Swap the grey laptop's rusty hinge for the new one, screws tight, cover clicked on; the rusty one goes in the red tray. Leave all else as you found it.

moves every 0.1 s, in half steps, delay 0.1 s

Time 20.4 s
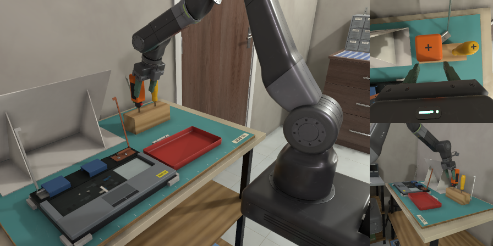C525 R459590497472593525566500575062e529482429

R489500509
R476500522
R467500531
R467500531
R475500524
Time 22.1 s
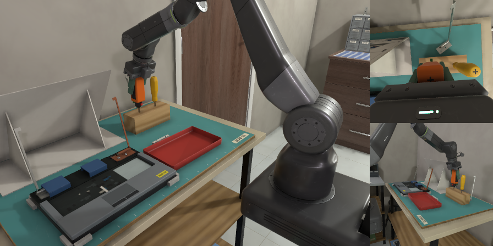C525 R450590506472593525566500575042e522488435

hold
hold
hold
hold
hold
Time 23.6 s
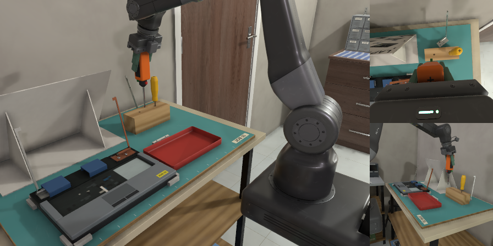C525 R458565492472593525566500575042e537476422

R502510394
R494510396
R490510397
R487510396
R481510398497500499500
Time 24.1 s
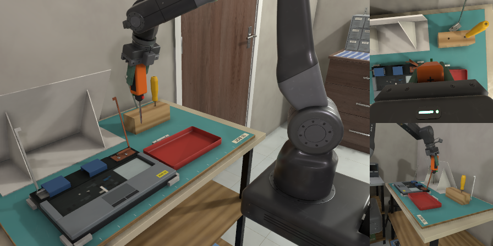C525 R457569463472593525566499575042e545472410

R474510402
R459510415
R446512428
R449524452
R463534472500502500500
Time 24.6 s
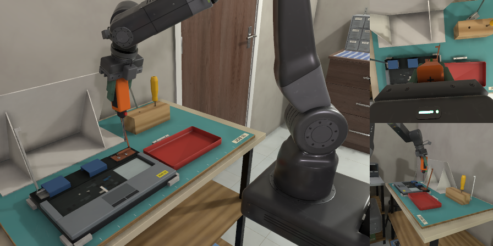C525 R447573440473593524567500575042e540472403

R482532488
R494524494
R502510499
hold
hold
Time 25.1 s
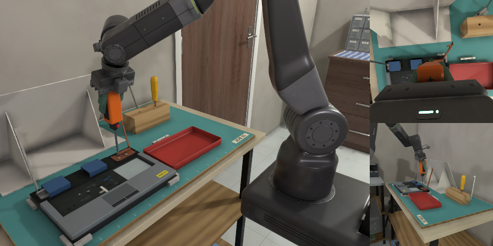C525 R442580437473593525567499574042e532475402

hold
R503498501
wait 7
R504496502
hold
hold
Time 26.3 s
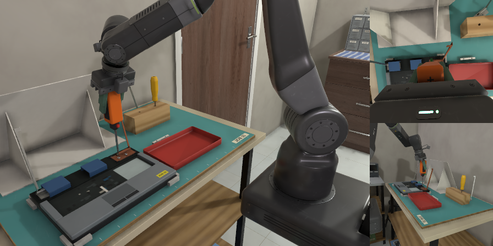C525 R442580437473593525567499574042e532475402

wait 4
R503502498
R503510498
R503512498
R504510499
R503508501
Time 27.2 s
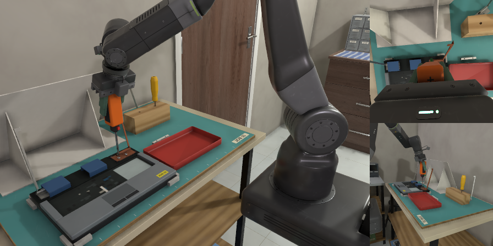C525 R443582437473593525567499574042e531476402

R503508501
R503508501
R504510499
R503510501
R503512501
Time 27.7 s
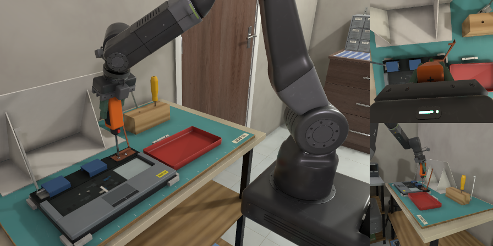C525 R443584437473593525567500574042e530476402

R503514501
hold
hold
hold
hold
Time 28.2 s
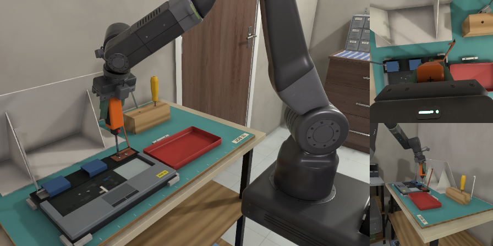C525 R443584437473593525567500574042e530476402

hold
hold
hold
hold
hold
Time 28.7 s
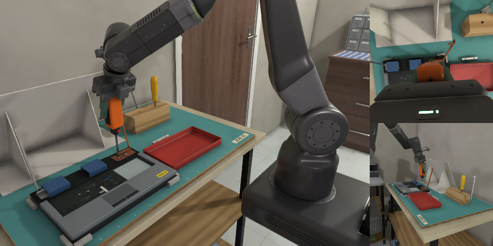C525 R443584437473593525567500574042e530476402

hold
hold
hold
hold
hold
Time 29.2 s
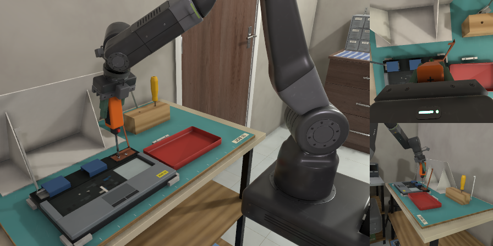C525 R443584437473593525567500574042e530476402

hold
hold
R501518502
hold
hold
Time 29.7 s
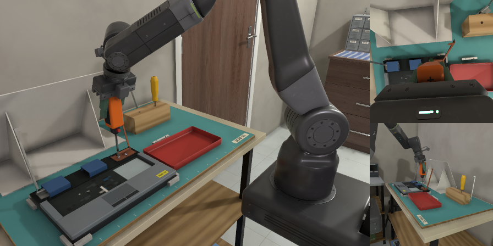C525 R443584437473593525567500574042e531476402

R504518502
hold
hold
hold
hold
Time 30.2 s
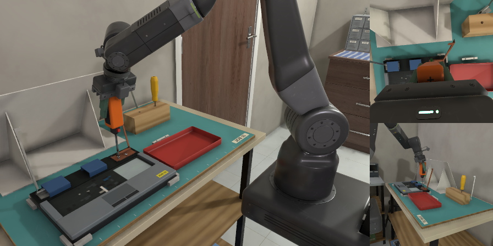C525 R443584437473593525567500574042e531476402

hold
hold
hold
hold
hold
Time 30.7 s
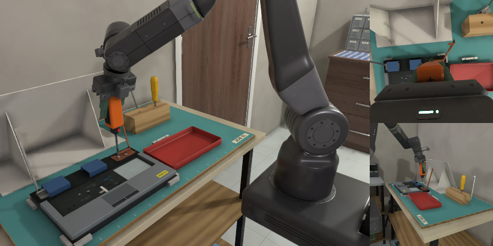C525 R443584437473593525567500574042e531476402

hold
R503516501
R503512501
R504506502
R504498502
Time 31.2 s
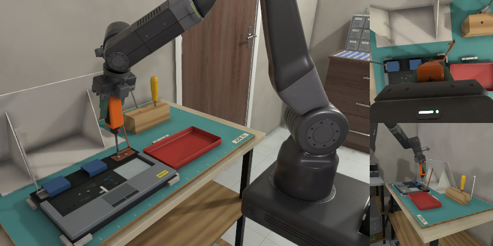C525 R443584437473593525567500574042e531476402

R503490501
R503484501
R509480506
R514480515
R520488520
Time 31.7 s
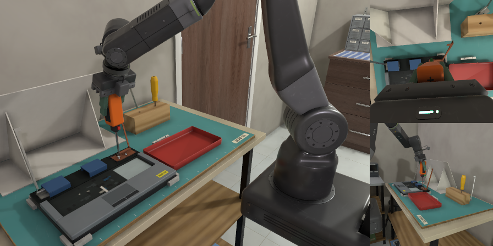C525 R443581437473593525567499574042e532476402

R524498522
R519504519
R511508510
R506510501
R504510499
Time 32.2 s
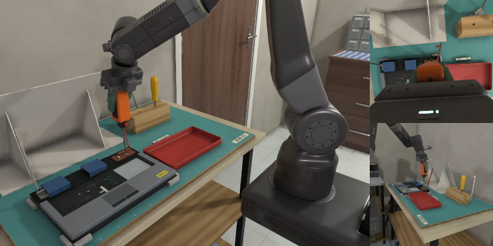C525 R447582442473593525567500574042e535475404

R503510501
R503510501
R503508501
R504510499
R503512501
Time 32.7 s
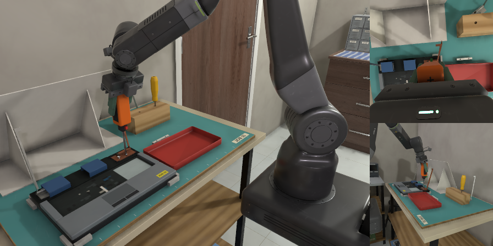C525 R447584442473593525567500574042e533475404

R503514501
hold
hold
hold
hold
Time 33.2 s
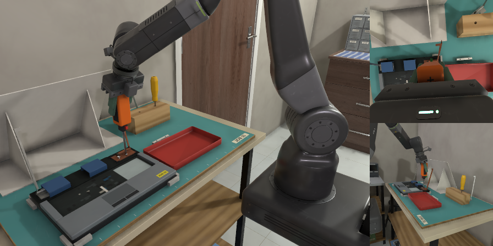C525 R447584442473593525567500574042e533475404

hold
hold
hold
hold
hold
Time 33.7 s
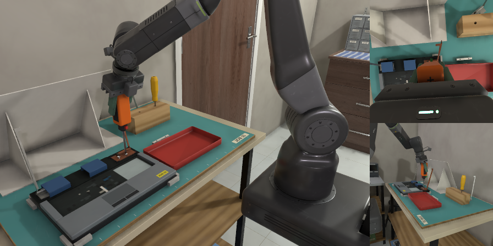C525 R447584442473593525567500574042e533475404

hold
hold
hold
hold
hold
